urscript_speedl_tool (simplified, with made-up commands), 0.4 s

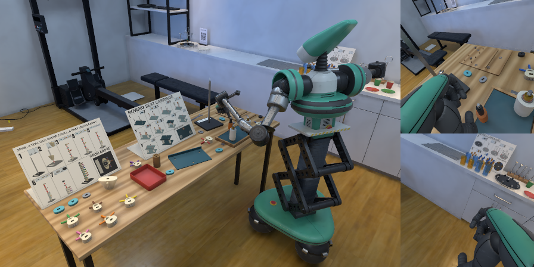R 855 771 2088, -29 94 19, 54 -1 84, 34, tips 16 13 110, 15 80 110, 6 44 74, -10 40 66, -21 39 60. L 186 799 1647, 34 94 8, 22 0 -98, 14, tips 17 -26 106, 17 -68 108, 6 -43 74, -10 -40 66, -21 -39 60. Base. Camera 940, 0 49 87, 100 -1 0

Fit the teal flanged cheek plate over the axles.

right: speedl(in_tool([0.000, 0.000, 0.000, 0.00, 0.00, 0.00]), a=5)
right: rq_move(165)
right: set_thumb([0.000, 0.000, 0.000])
right: set_index([0.000, 0.000, 0.000])
right: set_middle([0.000, 0.000, 0.000])
right: set_ring([0.000, 0.000, 0.000])
right: set_little([0.000, 0.000, 0.000])
left: speedl(in_tool([0.000, 0.000, 0.000, 0.00, 0.00, 0.00]), a=5)
left: rq_move(184)
left: set_thumb([0.003, 0.030, 0.035])
left: set_index([-0.002, -0.038, 0.038])
left: set_middle([-0.003, -0.007, 0.053])
left: set_ring([-0.003, 0.002, 0.036])
left: set_little([0.002, 0.002, 0.010])
set_base([0.000, 0.000, 0.000])
